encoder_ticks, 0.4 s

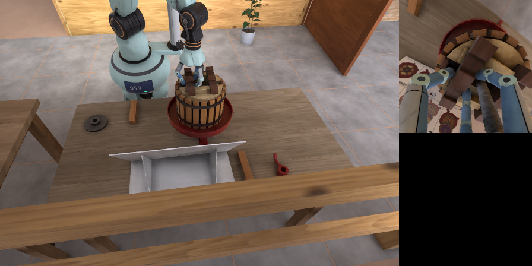R joints -44 8 118 -11 49 -41, 273 263 257, 0 -4 -100, -4 100 -4, 43, tips 0 -33 147, 23 16 145, -22 15 145. Torso joints 226. Base. Camera 1015 204 809, -64 8 -76, 11 99 2
1546,2142,3395,1922,2600,1583,43,0,-33,147,23,16,145,-22,15,145,226,0,0,2048

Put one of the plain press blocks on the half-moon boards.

1536,2068,3394,1922,2628,1584,48,0,-32,147,28,17,146,-28,16,147,226,0,0,2048
